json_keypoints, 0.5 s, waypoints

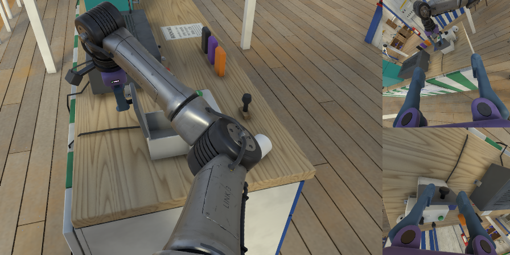R 642 -253 188, 32 -5 -95, 95 5 32, 48. L 481 86 334, 23 -89 -39, -93 -9 -34, 100. Camera -5 -265 623, 73 -19 -65, -25 -97 0
{"right": {"points": [603.9, -247.3, 301.5, 609.9, -255.2, 177.1, 674.6, -251.5, 198.7]}, "left": {"points": [453.4, 193.1, 380.9, 425.0, 80.9, 313.0, 537.1, 91.7, 354.2]}}

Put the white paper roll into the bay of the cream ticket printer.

{"right": {"points": [551.4, -330.5, 328.7, 562.5, -313.8, 203.6, 636.4, -326.3, 234.8]}, "left": {"points": [453.1, 193.0, 381.1, 424.8, 80.8, 313.2, 536.9, 91.6, 354.4]}}
